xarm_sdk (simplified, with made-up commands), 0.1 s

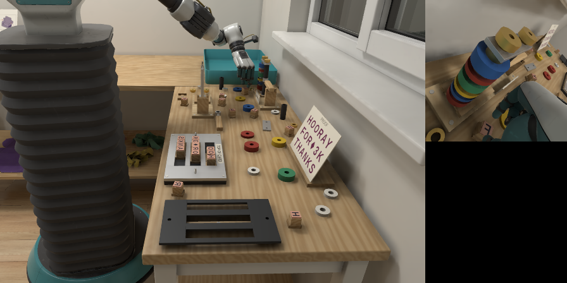R 177 -686 51, -1 0 -100, -97 -23 0, 16, tips 15 25 124, 15 69 126, 6 43 74, -10 41 66, -21 39 59. Base. Camera -1116 -244 473, 86 -20 -46, -22 -98 2
arm.set_servo_cartesian([176.5, -686.1, 51.0, 179.8, 0.2, -77.0])
arm.set_gripper_position(139)
arm.move_thumb(15.3, 25.3, 124.4)
arm.move_index(15.1, 68.6, 125.8)
arm.move_middle(6.2, 43.3, 74.3)
arm.move_ring(-9.6, 40.8, 65.6)
arm.move_little(-21.4, 38.7, 59.1)
base.move(0.0, 0.0, 0.0)

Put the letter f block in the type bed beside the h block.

arm.set_servo_cartesian([176.9, -685.8, 34.7, 179.7, 0.1, -76.9])
arm.set_gripper_position(140)
arm.move_thumb(15.4, 25.4, 124.3)
arm.move_index(14.9, 68.2, 125.7)
arm.move_middle(5.8, 43.0, 73.8)
arm.move_ring(-9.6, 40.8, 65.8)
arm.move_little(-20.5, 38.8, 58.9)
base.move(0.0, 0.1, 0.0)
